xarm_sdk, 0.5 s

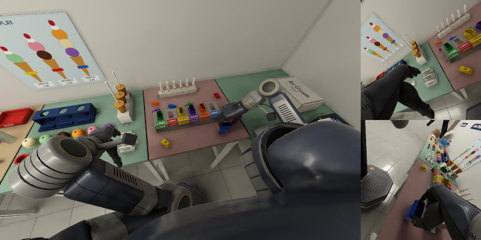R 328 -364 908, 0 0 -100, 27 96 0, 28, tips 15 16 124, 15 74 125, 7 43 72, -9 40 64, -21 39 57. L 327 117 1025, 0 0 -100, -100 0 0, 96, tips 15 12 123, 21 -106 124, 4 -106 125, -13 -107 122, -28 -104 102. Base. Camera 99 -28 1422, 54 -20 -82, -36 -93 0
right.set_servo_cartesian([327.8, -363.5, 908.4, -179.9, -0.1, 164.3])
right.set_gripper_position(247)
right.move_thumb(15.3, 15.9, 124.3)
right.move_index(15.3, 74.2, 125.4)
right.move_middle(6.6, 43.4, 71.9)
right.move_ring(-9.5, 40.1, 64.0)
right.move_little(-20.9, 38.9, 57.5)
left.set_servo_cartesian([327.2, 117.3, 1024.6, 179.9, 0.1, -90.0])
left.set_gripper_position(850)
left.move_thumb(15.0, 12.0, 123.1)
left.move_index(21.1, -105.7, 124.2)
left.move_middle(4.0, -106.2, 125.3)
left.move_ring(-12.6, -106.9, 121.5)
left.move_little(-28.2, -104.4, 102.2)
base.move(0.0, 0.0, 0.0)

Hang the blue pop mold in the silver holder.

right.set_servo_cartesian([346.5, -363.2, 979.3, -180.0, -0.2, 152.8])
right.set_gripper_position(114)
right.move_thumb(16.2, 33.1, 121.4)
right.move_index(17.0, 57.0, 121.4)
right.move_middle(6.6, 43.4, 66.2)
right.move_ring(-9.4, 40.0, 59.7)
right.move_little(-20.6, 38.9, 54.0)
left.set_servo_cartesian([327.0, 117.1, 1024.8, 179.8, 0.1, -90.0])
